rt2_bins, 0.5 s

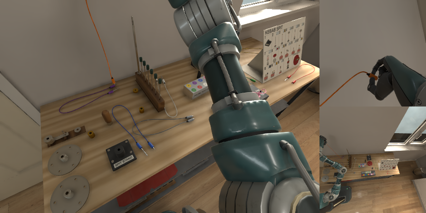R 689 -167 726, 81 -34 -47, 52 8 85, 1, tips 18 35 106, 20 56 108, 6 45 63, -10 43 56, -22 41 51. Base. Camera 121 -42 593, 56 -33 -76, -51 -86 0

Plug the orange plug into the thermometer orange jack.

0 118 127 166 127 123 125 255 128 128 128 128 128 128 128 128 128 128 128 128 128 128 128 128 128 128
